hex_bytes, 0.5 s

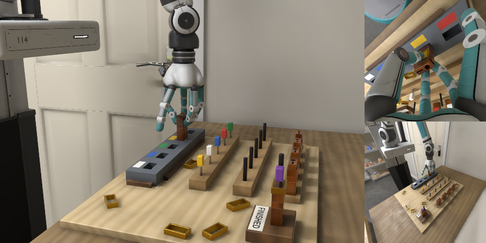R 0 248 979, -1 100 -1, 94 1 -33, 14, tips 0 -17 146, 89 -29 145, 9 11 146, -8 11 146, -89 -29 145. Base. Camera 343, 0 25 97, 100 1 0

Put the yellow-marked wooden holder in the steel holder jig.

80F8038BC800800800FF1800800800800800800800800800800800800800800800800800800
